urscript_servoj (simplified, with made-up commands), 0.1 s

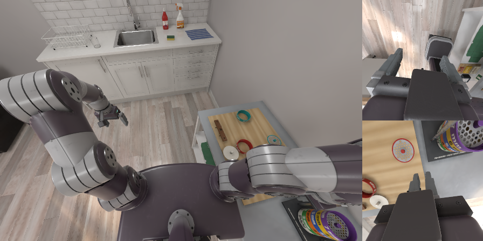R joints 100 8 32 113 1 14 -18, 0 -534 168, -3 -20 -98, -99 -12 6, 17. L joints 23 11 23 103 0 43 -23, 389 330 232, 0 0 -100, 0 -100 0, 94. Torso joints 756. Base. Camera 11 -5 800, 55 -3 -83, -6 -100 0
right: servoj([1.7463, 0.1451, 0.5669, 1.9727, 0.0187, 0.2487, -0.3181])
right: rq_move(210)
left: servoj([0.4071, 0.1905, 0.3959, 1.7984, -0.0017, 0.7569, -0.4059])
left: rq_move(0)
set_torso([0.756])
set_base([0.000, 0.000, 0.0000])

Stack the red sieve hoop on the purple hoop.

right: servoj([1.6001, 0.1396, 0.6097, 2.0247, 0.0170, 0.1641, -0.2221])
left: servoj([0.4076, 0.1916, 0.3956, 1.7973, -0.0006, 0.7582, -0.4072])
set_base([0.000, 0.000, -0.0001])
